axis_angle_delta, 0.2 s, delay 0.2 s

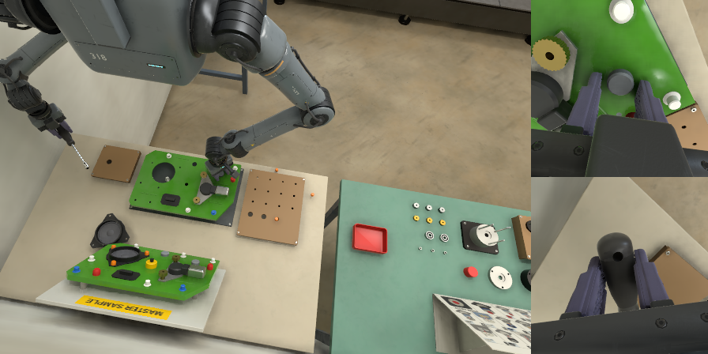R 54 -465 137, -1 0 -100, -75 66 1, 33. L 87 162 56, 0 0 -100, -71 71 0, 39. Base. Camera 544 358 1135, -40 -1 -92, -15 99 5

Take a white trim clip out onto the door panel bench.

right position: 0.0 0.0 0.0; rotation: 0.72 -0.69 -0.05 0.2; gripper: 0.1
left position: 0.5 -2.8 3.8; rotation: -0.01 0.00 -1.00 1.9
base: 0.0 0.0 0.0
